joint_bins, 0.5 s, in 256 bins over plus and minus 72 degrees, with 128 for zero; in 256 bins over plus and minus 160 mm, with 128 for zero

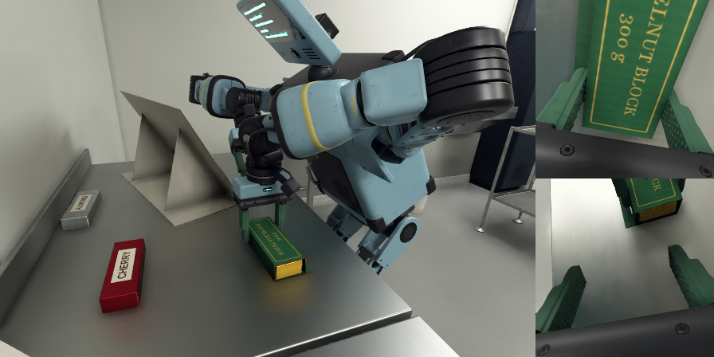R joints 129 15 -88 118 -92 48 -162, 352 137 101, -1 67 -74, 100 0 -1, 78. L joints -14 128 42 130 106 -67 154, 398 261 27, 1 -1 -100, 100 2 1, 64. Torso joints 369. Base. Camera 596 773 371, -35 -86 -38, -93 37 1

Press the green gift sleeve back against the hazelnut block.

128 128 128 128 128 128 128 180 128 128 129 126 131 127 126 174 128 128 128 128
